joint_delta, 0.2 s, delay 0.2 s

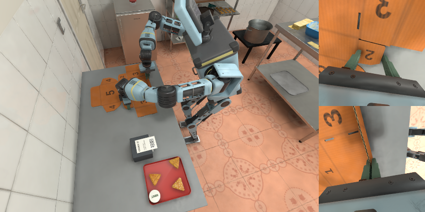R joints 133 21 -111 104 101 -72 -20, 461 -65 57, 2 -1 -100, -99 -15 -2, 3. L joints 123 21 -113 67 107 -71 51, 621 151 15, 2 -7 -100, -16 98 -7, 61. Torso joints 416. Base. Camera 476 849 911, -7 -59 -81, -99 12 -1

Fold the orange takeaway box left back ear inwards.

R496498496498497503505497 L512494495500515503500499 T498 B500500500
